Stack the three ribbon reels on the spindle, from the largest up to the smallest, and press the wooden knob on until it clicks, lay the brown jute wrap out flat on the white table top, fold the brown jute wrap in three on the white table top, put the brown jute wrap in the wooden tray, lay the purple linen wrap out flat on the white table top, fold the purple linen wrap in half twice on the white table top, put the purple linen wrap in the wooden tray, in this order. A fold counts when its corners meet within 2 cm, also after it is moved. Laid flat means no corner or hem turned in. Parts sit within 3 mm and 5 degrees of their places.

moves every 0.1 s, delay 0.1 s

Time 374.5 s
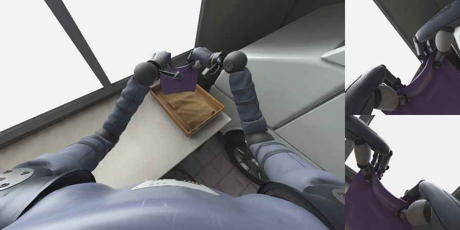C558 R522587377467586540445448566000t516540625i522556626m504552626r488550621l473549609e584606286 L496587371513585551481552417000t516464626i522449626m503448626r488454621l472451609e433611293 E503558

R503509534500482500500 L509509516499482501500e518488516
R503509532500482499500 L509508515499482500500t500483495i498509497e520487515
R503509528500483499500 L508510513499482500500t500484495e524491511
R504513523500484499500 L508514510499483501500t500482494i498510496e526495505
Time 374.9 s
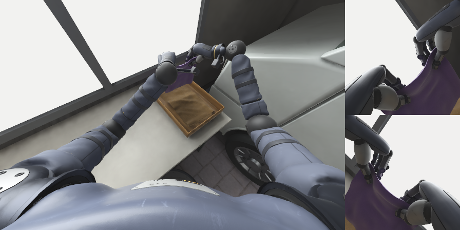C558 R523591390459587529429450550000t516540625i522556626m504552626r488550621l473549609e583595297 L500591378498586551505551414000t516463626i522449626m503448626r488454621l472451609e441607299 E503558

R506527512499490498500 L509527503497490500500t501481494i498511496m501505498e518504496
R508539501499497496500 L510539495496497500500t501479493i499512495m501506497e507511488
R512540489498500495500 L511540486495500499500t501478492i499514495
R515533482498501495500 L514534480494500499500t502476491
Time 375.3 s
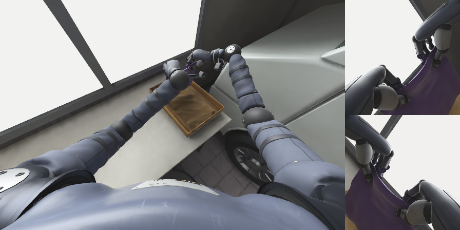C558 R526604393459589522422454541000t516540625i522556626m504552626r488550621l473549609e579591301 L504604378492588546515547413000t516463626i522448626m504448626r488454621l472451609e448608297 E503558

R517530478497501494500 L516530477494500499500t501476491
R518529476497500494500 L517529476494501499500
R518528476497500495500 L517529476494501499500
R517529476497500494500 L517529475493500499500e504506492
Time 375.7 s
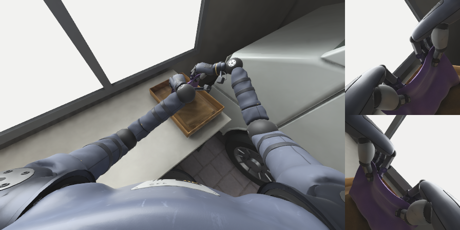C558 R533618384466592518418461543000t516540625i522556626m504552626r488550621l473549609e584598293 L511617368494592538516539409000t517463626i524448626m504448626r488454621l472451609e452613291 E503558

R518529476497500494500 L517530475493500499500e500502498
R518528476497500494500 L516529476494501499500e500501499
R518528476497500494500 L517529476493501499500e502501498
R518528476497501494500 L517528475492500499500e504500500
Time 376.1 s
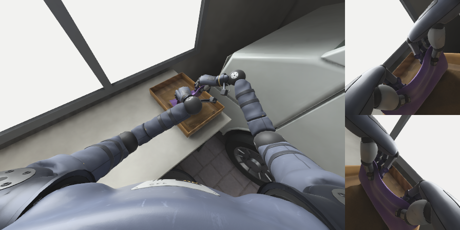C558 R541630373474595514416470545000t516540625i522556626m504552626r488550621l473549609e591604284 L519630357495595530517531406000t517463626i524448626m504448626r488454621l472451609e454615288 E503558

R518528476497501493500 L517528475492500499500e503498503
R518527477497500493500 L517528476492501499500e503496505
R516523480497500495500 L514525479494501499500e503496504
R513520483498500497500 L511521482496501499500e502496504
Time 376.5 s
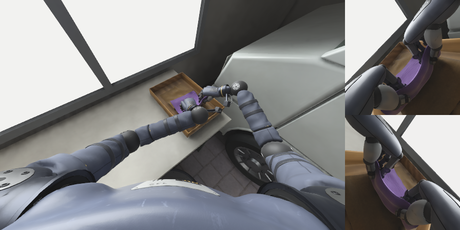C558 R548642363482598509413480546000t516540625i522556626m504552626r488550621l473549609e597608275 L527642347497598520517521404000t517463626i524448626m504448626r488454621l472451609e455614289 E503558

R511517486 L509518484497501500500e502496504
R510514489 L507516487e502496504
R506509494500500499500 L504510492e501498503
Lm500506497
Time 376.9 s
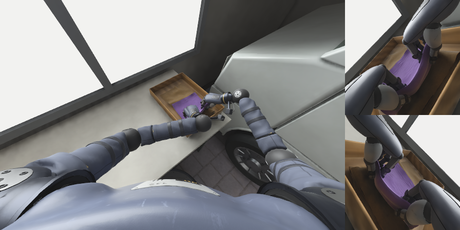C558 R553650357484598508413482546000t517540625i522556626m504552626r488549621l473549609e600610269 L530649341497598518517519403000t517463626i524448626m504449626r488454621l472451609e457612291 E503558

hold
hold
Rt499517493i499490496m500496497r500503501l499502501 L500501499499500500500t500480493i496511496m501503498r500498500l500498501
Rt498501498i499502499m500507499r499510501l497509502 Lt499495497i498498500m500492500r500492500l498490502
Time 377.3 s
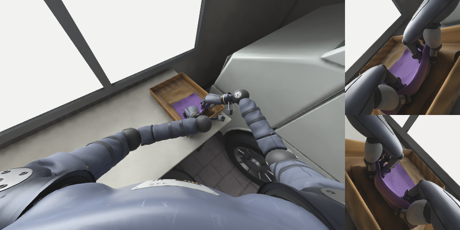C558 R553650357484598508413482546000t517540625i522556626m504552626r488549621l473549609e600610268 L531650341497598518517518403000t517463626i524448626m504449626r488454621l472451609e457612291 E503558

Rt498484499i500516499m500515499r500521501l497523501 Lt498513499i499481501m500484500r499474502l499479501
Rt498477500i500518499m500519500r500524500l501527499 Lt498520498i499481499m500480500r500473502l500477500
Rt498477500i500518499m500515500r500517500 Lt499522499i499478498r500482500l501484499
Rt499488500i500508500m500511500r500509500l502509499 Lt500512499i499488498m500489500r501490499l501492499
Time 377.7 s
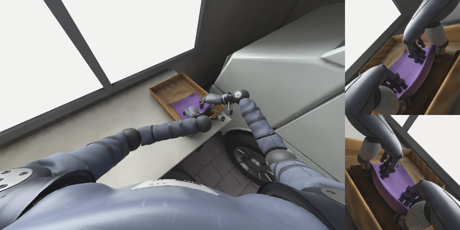C558 R553650357484598508413483546031t515525625i521572625m504569626r488572622l471573610e600610268 L531650341497598517517518403029t515476625i521433626m504432626r487430623l471429611e457612291 E503558

Rl501503500 Lt500504500l501494499
hold
hold
Lt500499500
hold
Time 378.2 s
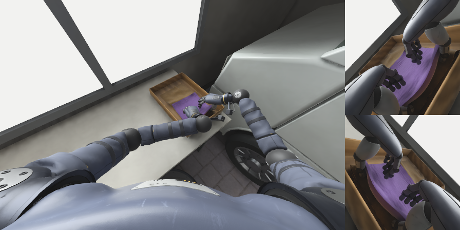C558 R553650357485598508413483546045t515517624i521577626m504577625r487577622l473579610e600610268 L531650341497598517517518403044t515483624i521424625m504424626r488423622l472421609e457612291 E503558

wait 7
R500490500 L500490500e498493509
R500473500 L500473500e496481523
R500458500 L497458500e496475528
R500450499 L494451500e496479522
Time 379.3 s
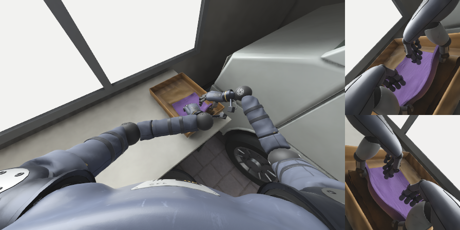C558 R553642357485598508413483546045t515517624i521577626m504577625r487577622l473579610e602608269 L531642341497598518517518403044t515483624i521424625m504424626r488423622l472421609e456608296 E503558

R501454497501504500500 L484455502500504500500e484486516
R502466494502510502500 L467466505502510500500e459490512
R503477492503513503500 L453476507504513499500e440494505
R502482492503514503500 L448482508505514499500e433496496
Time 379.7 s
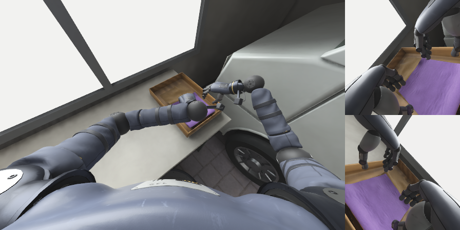C558 R554625355484598512418480554045t515517624i521577626m504577625r487577622l473579610e606604269 L520624342499598520508520402044t515483624i521424625m504424626r488423622l472421609e447601304 E503558

R503484492503514503500 L447485508504514499500e431492491
R504485492503514503500 L448485508504514499500e430485488
R504485492503514503500 L449485508504514499500e430479483
R503485492503514503500 L448485508504514500500e431474477
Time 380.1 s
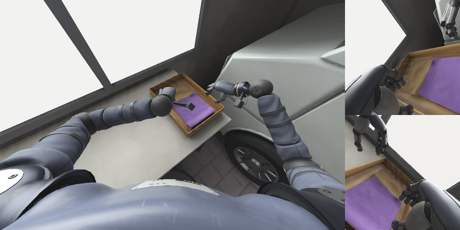C558 R555617352483596520433474569045t515517624i521577626m504577625r487577622l473579610e610605260 L498617346506596526487527405044t515483624i521424625m504424626r488423622l472421609e417597301 E503558

R503485491503514503500 L447485508504514500500e434468471
R503485491504514503500 L447485508504513499500e438464465
R504485492503513503500 L449485508504513499500e444460461
R504486492503513503500 L451485508504513499500
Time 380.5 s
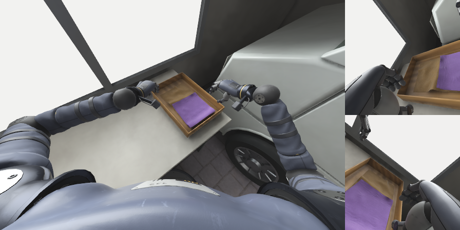C558 R557610349484594529451466580045t515517624i521577626m504577625r487577622l473579610e611608253 L475611350512595530468533411044t515483624i521424625m504424626r488423622l472421609e388584288 E503558

R503488494503511502500 L458487507504511499500
R501492496502508501500 L469491505503508499500
R501495498500505501500 L483495503501505499500
L494498502
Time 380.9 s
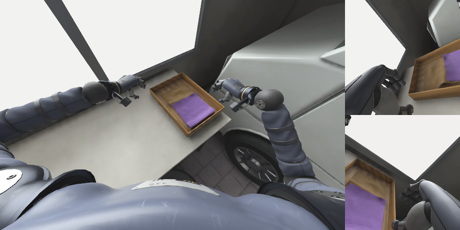C558 R558606347486593535464462585045t515517624i521577626m504577625r487577622l473579610e609610250 L459606353518593533455537419044t515483624i521424625m504424626r488423622l472421609e372569274 E503558

R501500500500500500500
hold
hold
hold
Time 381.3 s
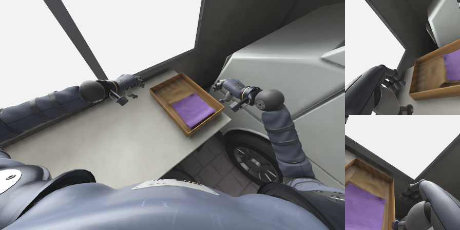C558 R558606346486593535465462586045t515517624i521577626m504577625r487577622l473579610e608611250 L458605353519593532455537419044t515483624i521424625m504424626r488423622l472421609e371567272 E503558

hold
hold
hold
hold
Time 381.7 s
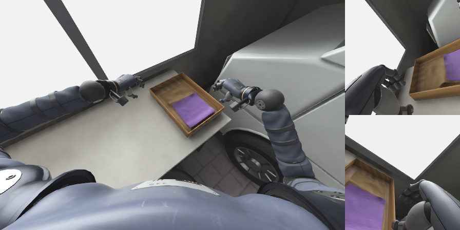C558 R558606346486593535465462586045t515517624i521577626m504577625r487577622l473579610e608611250 L458606353519593532455537419044t515483624i521424625m504424626r488423622l472421609e371567272 E503558

hold
hold
hold
hold
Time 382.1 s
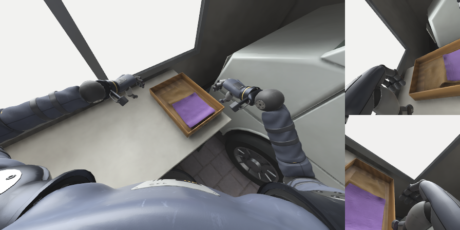C558 R558606346486593535465462586045t515517624i521577626m504577625r487577622l473579610e609611250 L458606353519593532455537419044t515483624i521424625m504424626r488423622l472421609e371567272 E503558

done
